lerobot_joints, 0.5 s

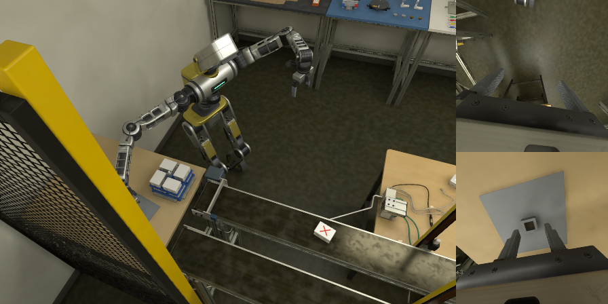R joints 68 98 -86 53 -77 77 32, 213 -737 18, 0 0 -100, -98 -21 1, 50. L joints 126 50 -105 89 -68 103 -141, 449 279 257, 0 0 -100, 0 100 0, 110. Torso joints 407. Base. Camera 1164 -839 1456, -47 37 -80, 70 71 -8
{"right_j1.pos": 67.6, "right_j2.pos": 97.7, "right_j3.pos": -86.0, "right_j4.pos": 52.9, "right_j5.pos": -76.7, "right_j6.pos": 77.5, "right_j7.pos": 31.6, "right_grip.pos": 45, "left_j1.pos": 126.0, "left_j2.pos": 50.1, "left_j3.pos": -105.4, "left_j4.pos": 89.2, "left_j5.pos": -67.5, "left_j6.pos": 103.0, "left_j7.pos": -141.4, "left_grip.pos": 100, "t1.pos": 407.3, "forward.pos": 0.0, "left.pos": 0.0, "turn_left.pos": 0.0}

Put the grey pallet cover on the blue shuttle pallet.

{"right_j1.pos": 65.7, "right_j2.pos": 95.8, "right_j3.pos": -89.5, "right_j4.pos": 51.8, "right_j5.pos": -73.2, "right_j6.pos": 73.2, "right_j7.pos": 30.4, "right_grip.pos": 45, "left_j1.pos": 126.0, "left_j2.pos": 50.1, "left_j3.pos": -105.4, "left_j4.pos": 89.2, "left_j5.pos": -67.5, "left_j6.pos": 103.0, "left_j7.pos": -141.4, "left_grip.pos": 100, "t1.pos": 407.3, "forward.pos": 0.0, "left.pos": 0.0, "turn_left.pos": 0.0}
